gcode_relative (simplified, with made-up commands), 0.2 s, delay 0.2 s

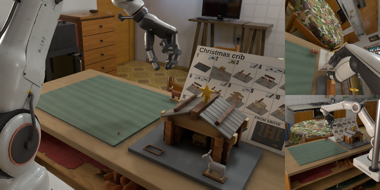R 731 100 204, -18 -29 -94, 87 -49 -2, 27, tips 21 42 177, 34 90 178, 9 91 178, -14 57 94, -30 56 85. Base. Camera -101 -455 502, 72 57 -39, 62 -78 1

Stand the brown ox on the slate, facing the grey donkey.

G91 G1 X31.9 Y2.0 Z-16.3 A0.2 B-0.2 C8.1 S27.3
